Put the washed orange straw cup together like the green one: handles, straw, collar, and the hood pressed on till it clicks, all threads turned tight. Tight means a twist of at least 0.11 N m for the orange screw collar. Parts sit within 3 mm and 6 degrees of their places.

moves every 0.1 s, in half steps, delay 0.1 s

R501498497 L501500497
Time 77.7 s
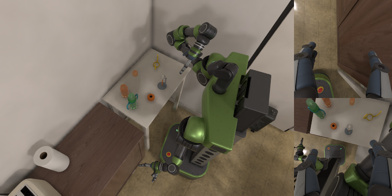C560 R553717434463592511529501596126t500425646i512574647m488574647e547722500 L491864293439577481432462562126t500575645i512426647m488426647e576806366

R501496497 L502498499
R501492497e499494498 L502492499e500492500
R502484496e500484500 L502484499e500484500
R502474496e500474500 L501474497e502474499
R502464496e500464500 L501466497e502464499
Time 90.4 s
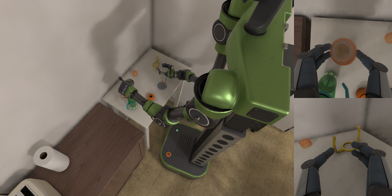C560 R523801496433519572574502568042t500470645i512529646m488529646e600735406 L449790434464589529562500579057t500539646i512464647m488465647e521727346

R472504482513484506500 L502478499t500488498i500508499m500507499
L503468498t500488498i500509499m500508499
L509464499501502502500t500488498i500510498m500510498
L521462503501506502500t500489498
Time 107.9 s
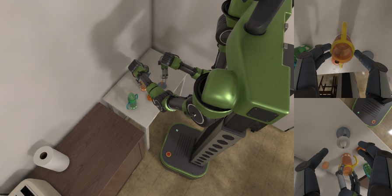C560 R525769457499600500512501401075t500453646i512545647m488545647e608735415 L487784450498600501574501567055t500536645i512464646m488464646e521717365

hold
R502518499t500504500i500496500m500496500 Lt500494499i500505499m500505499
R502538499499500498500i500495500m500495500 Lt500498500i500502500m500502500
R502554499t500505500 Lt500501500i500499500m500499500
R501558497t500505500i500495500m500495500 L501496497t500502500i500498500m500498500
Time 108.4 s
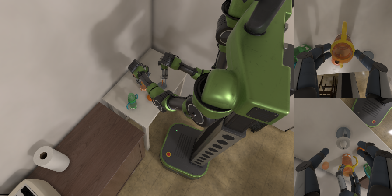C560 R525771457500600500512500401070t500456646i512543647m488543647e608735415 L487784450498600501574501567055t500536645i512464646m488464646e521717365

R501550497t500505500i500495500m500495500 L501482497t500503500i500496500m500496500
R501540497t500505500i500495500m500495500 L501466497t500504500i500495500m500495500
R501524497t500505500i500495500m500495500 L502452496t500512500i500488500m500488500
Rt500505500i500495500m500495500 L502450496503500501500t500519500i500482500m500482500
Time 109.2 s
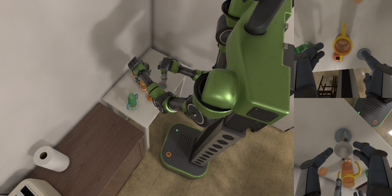C560 R525781457500600500512500401048t500467646i512532647m488532647e610735415 L487776450497600502574501567096t500557645i512444647m488444647e522719363

Rt500506500i500494500m500495500 L506496487508502505500
Rt500501500i500494500m500499500 L509502480511502507500
Rt500503499i500498499m500497499 L515510467520504513500
R502496499t500507498i500496499m500495499 L523520450530506519500
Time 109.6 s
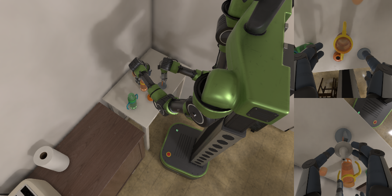C560 R525781457500600500512500401041t500470646i512528647m488529647e610735415 L488775448495600506575500566098t500558645i512443647m488443646e524721360

R501486497 L528526438538508524500
R501470497t500506499i500497499m500496499 L531528432542510526500
R501440497t500505499 L531528432543510528500
R501412497 L532530433544510529500
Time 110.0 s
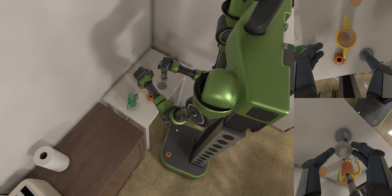C560 R525779457500600500512500401040t500471646i512528647m488529647e609735415 L491779441484596523577497563098t500558645i512443647m488443646e534731344

R502384499i500496499 L530530434544508529500
R502370499t500506499m500495499 L530532434544508529500
R502372499i500495499m500494499 L528532435544508529500
R501386497t500507498 L528532435544510529500
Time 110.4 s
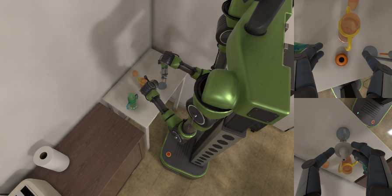C560 R525764457500600500512500401040t500471646i512528647m488529647e606735416 L496783431472584546581495558098t500558645i512443647m488443646e546736324

R498412497499498498500 L528532435544510529500
R488432496499492498500 L528532435546508528500
R463448493499476498500 L528532435544508529500
R433456487498458497500 L528534435544508529500
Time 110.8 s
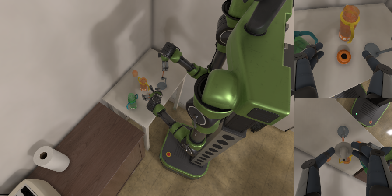C560 R525748456500600500513500401040t500471645i512528647m488529647e598736418 L500788422464566565585495553098t500558645i512443647m488443646e557736309

R400466482498438497500 L528534435545508531500
R373474477496426498500 L528534435545508531500
R358492475498418501500 L528534435545508531500
R357508473499416503500 L528534435544508529500
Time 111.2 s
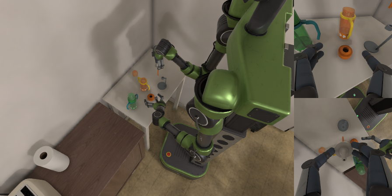C560 R512743454502600499540498408040t500471645i512528647m488529647e586736421 L504793413458543580588496548098t500558645i512443647m488443646e565734302

R375526476500426504500 L525530442540508527500
R399534480501440506500 L522524451534506521500
R435528486501462506500 L515514467524504516500
hold
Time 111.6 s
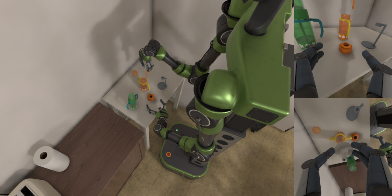C560 R491745450502600500573498432040t500471645i512528647m488529647e574734423 L508798404458518589590499543098t500558645i512443647m488443646e568734304

hold
hold
hold
hold
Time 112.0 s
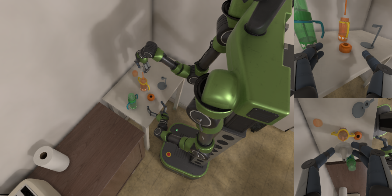C560 R486747450500600500579500439040t500471645i512528647m488529647e574734423 L509798401458511590591500542098t500558645i512443647m488443646e567734305

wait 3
R503500501
hold
hold
R502524503
R503550505499500498500
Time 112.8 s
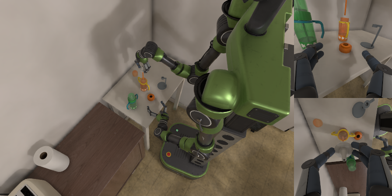C560 R486747450500600500579500438040t500471645i512528647m488529647e574734423 L509798401458511590591500542098t500558645i512443647m488443646e567734305

R503578505
R504594502
R503604501
R502608499
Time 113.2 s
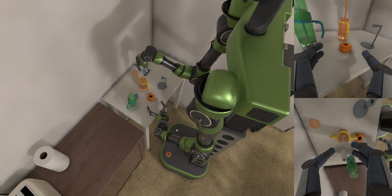C560 R486759451501600500579499438040t500471645i512528647m488529647e577734423 L509799401458512590591500542098t500558645i512443647m488443646e567734305

R502600499
R503588498
R502568499
R502548499
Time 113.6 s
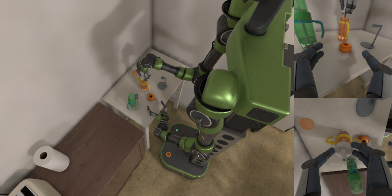C560 R486775451501600499579499438040t500471645i512528647m488529647e582735422 L509799401458512590591500542098t500558645i512443647m488443646e567734305

R502528499
hold
hold
hold
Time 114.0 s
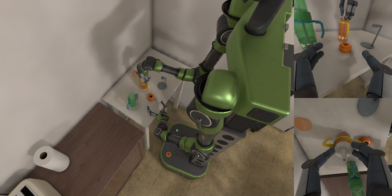C560 R486779450501600500579499438040t500472645i512528647m488529647e583735421 L509798401458511590591500542098t500558645i512443647m488443646e567734305

Rt500504500i500496499m500495499
Rt500501500i500499500m500498500
Rt500499500i500501500m500501500
R503496501t500498500i500503500m500503500
R503472501t500497500i500504500m500504500
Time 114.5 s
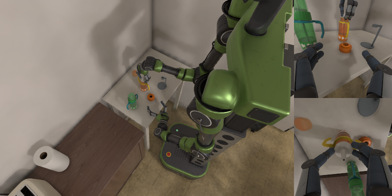C560 R486779450501600500579499438041t500470645i512528647m488530647e583735421 L509799401458511590591500542098t500558645i512443647m488443646e567734305

R502444499t500496500i500505500m500505500
R502426499t500488500i500512500m500511500
R503426498t500481500i500518500m500518500
R505446497m500515500
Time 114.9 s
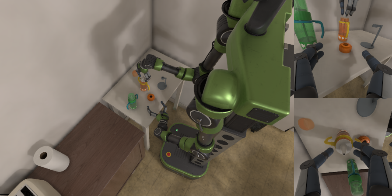C560 R486774451501600500579499438052t500465645i512534647m488535647e582735422 L509799401458512590591500542098t500558645i512443647m488443646e567734305

R506468494500498500500
R510488489500496500500
R516496481500494500500
R531490462500488500500
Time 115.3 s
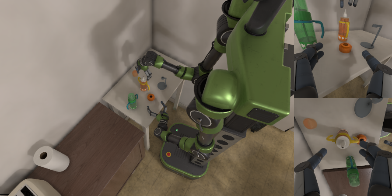C560 R487767450501600500579499439083t500450645i512549647m488550647e582735422 L509799401458512590591500542098t500558645i512443647m488443646e567734305

R544480445500482500500
R547476436500478500500
R544484435500478500500
R537510442500482500500
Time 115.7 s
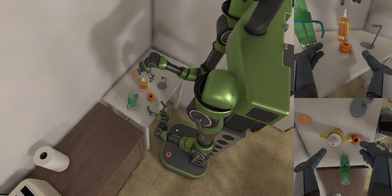C560 R492765443501600500584499445083t500449645i512549647m488550647e588736420 L509798401458511590591500542098t500558645i512443647m488443646e567734305

R530540449500484500500
R526578451498486501500
R524610452498486501500
R522632456498488501500
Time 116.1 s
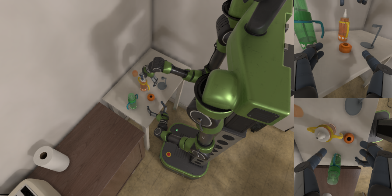C560 R497769435501600500589500454083t500449645i512549647m488550647e595736419 L509798401458511590591500542098t500558645i512443647m488443646e567734305

R520642464500490500500
R517630471501492502500
R512610478499494503500
R509572485
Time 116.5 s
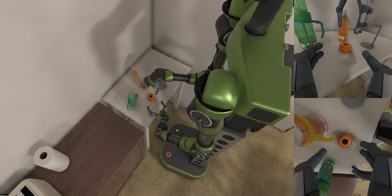C560 R500790429501600500591499459083t500449645i512549647m488550647e602736419 L509798401458512590591500542098t500558645i512443647m488443646e567734305

R506540494498498501500
R503514498
hold
hold
